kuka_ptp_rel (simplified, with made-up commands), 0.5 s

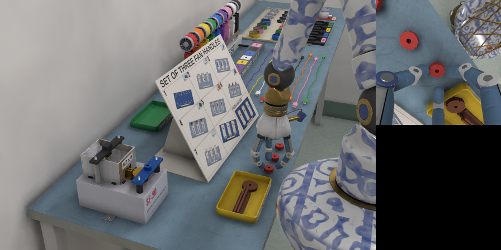R joints 56 37 14 132 -36 14 -119, 303 -221 38, 0 0 -100, -35 94 0, 33, tips 0 -25 147, 21 12 146, -22 13 146. Torso joints 588. Base. Camera 122 797 714, 33 -81 -49, -92 -38 0

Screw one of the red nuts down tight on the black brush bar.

PTP_REL {A1 -2.00, A2 2.74, A3 -2.55, A4 -1.00, A5 -1.29, A6 -2.23, A7 1.11}
GRIP(33.4)
